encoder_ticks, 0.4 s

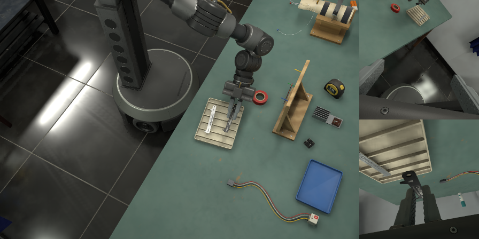R joints 83 23 -132 60 -83 -15 -128, 555 -506 94, -8 -72 -69, 99 -11 0, 13. L joints 49 62 -41 142 -55 9 -72, 363 155 324, 8 -83 -55, -87 -33 37, 110. Torso joints 804. Base. Camera 611 -1161 1223, -19 46 -87, 96 28 -6
2993,2306,544,2731,1108,1881,594,13,2609,2759,1581,3669,1422,2151,1230,110,804,0,0,2048

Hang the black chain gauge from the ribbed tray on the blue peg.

3031,2339,579,2767,1104,1895,649,0,2609,2759,1581,3669,1422,2151,1230,110,804,0,0,2048
